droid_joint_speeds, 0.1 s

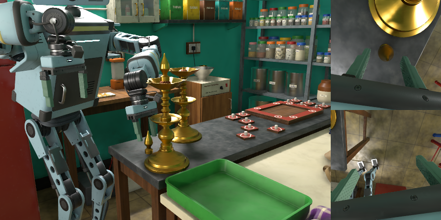R joints -45 115 71 99 101 -92 33, 477 -398 265, 0 0 -100, 0 -100 0, 110. L joints 106 -9 -109 64 -99 65 -117, 537 -107 66, 24 -6 -97, -25 -97 0, 58. Torso joints 458. Base. Camera 1151 -949 449, -51 82 -26, 85 53 -2

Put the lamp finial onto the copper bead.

[0.00, 0.00, 0.00, 0.00, 0.00, 0.00, 0.00, 0.00, -0.24, -0.15, -0.08, -0.41, -0.05, -0.15, -0.18, 0.47, 0.000, 0.000, 0.000, 0.00]
